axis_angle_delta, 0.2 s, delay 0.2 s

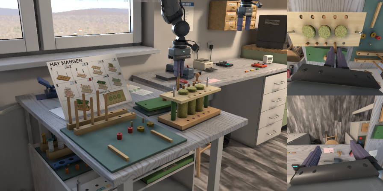R 254 -299 1152, 0 0 -100, 0 100 0, 94. L 258 322 970, 0 1 -100, 23 97 1, 11. Base. Camera -493 1309 1253, 67 -68 -30, -71 -71 0

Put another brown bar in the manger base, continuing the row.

right position: 0.0 0.0 0.0
left position: 0.0 0.0 -4.7; rotation: -0.59 -0.80 -0.10 0.2; gripper: 0.0
base: 0.0 0.0 0.0
